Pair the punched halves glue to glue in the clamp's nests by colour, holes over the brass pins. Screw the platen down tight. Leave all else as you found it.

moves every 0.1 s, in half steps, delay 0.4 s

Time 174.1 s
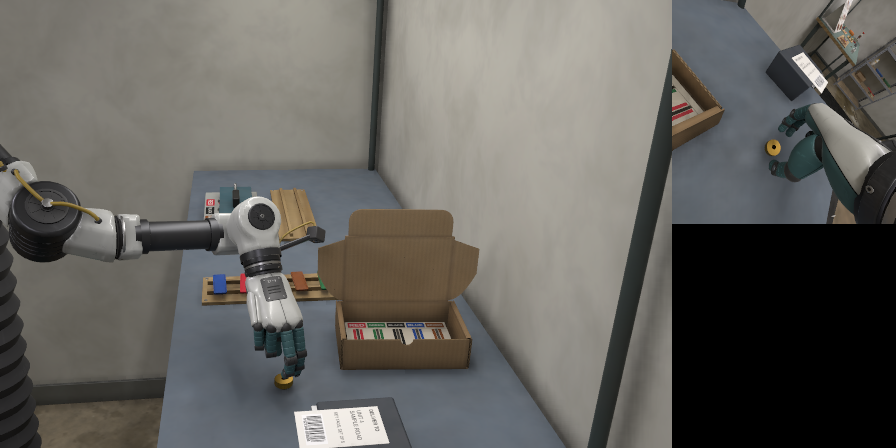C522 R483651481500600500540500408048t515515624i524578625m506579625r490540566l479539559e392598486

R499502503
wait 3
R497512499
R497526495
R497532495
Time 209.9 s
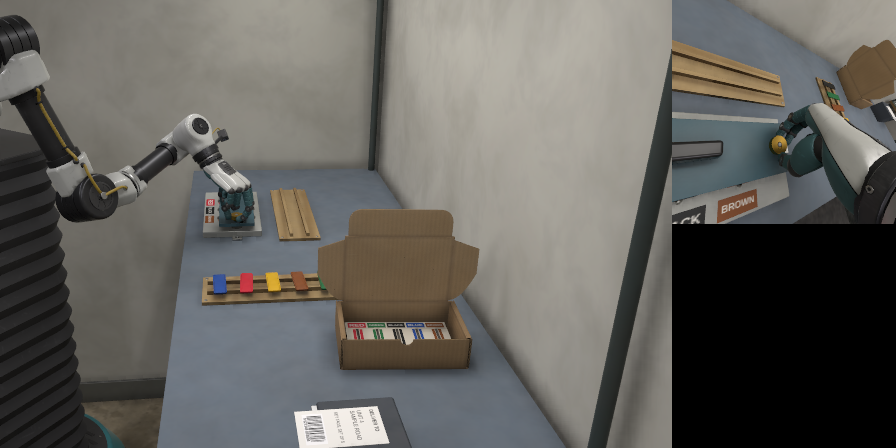C522 R442651637500600500591500459016t506532622i524565625m506561624r490541556l478541551e374625583

R502462499t509483501i500512500m500517500r499499506l501499505
R498442492505500497500t509487501
R493434483516500491500t505492501i499505500m500508501l500499502
R490434474525500486500t502493501i499508500m500507501r500500502l500500502
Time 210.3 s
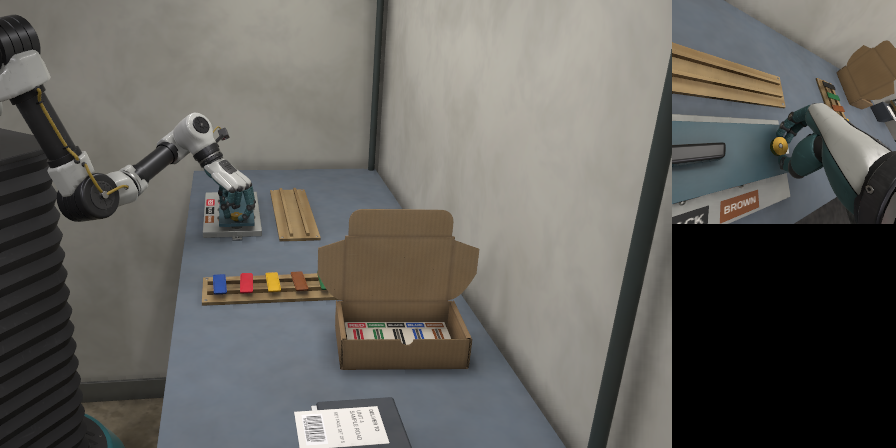C522 R443650638500600500591500459024t505528623i524568625m506565624r491541557l478540552e374624584

R489440467528500485500r500500502
R489444467528500485500t501492500i500508500m500508500r500500502
R489448467528500485500r500500502l500500502
R491462475524500489500r500500502
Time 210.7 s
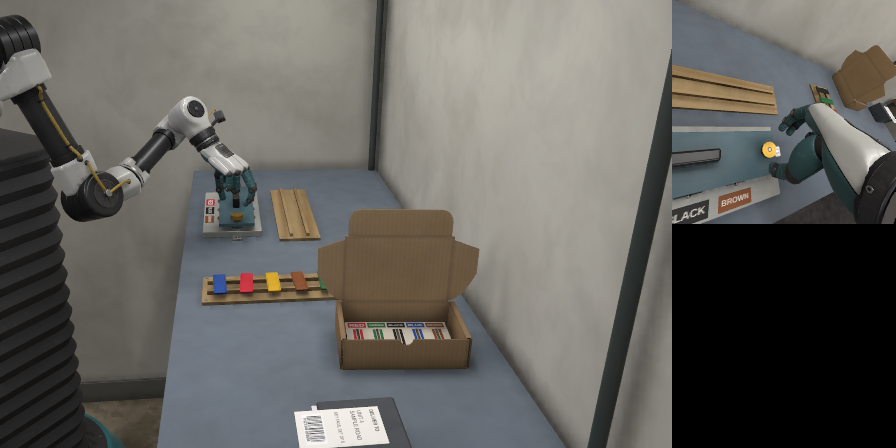C522 R442636636506599510591499459057t514511624i524582625m506583625r490540563l478539557e378623577

R496482484
hold
R503502496l501500500
hold
